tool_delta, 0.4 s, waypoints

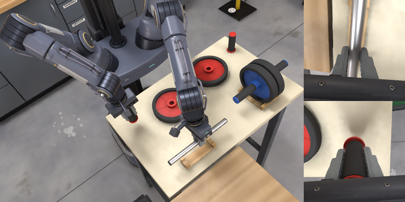R -234 942 630, 12 99 9, -83 15 -54, 30. L 23 946 495, 8 99 -11, -58 14 80, 18. Camera 1037, -13 80 58, 99 15 0

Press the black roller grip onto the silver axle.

R556461461558494495470 L434540437500499496482
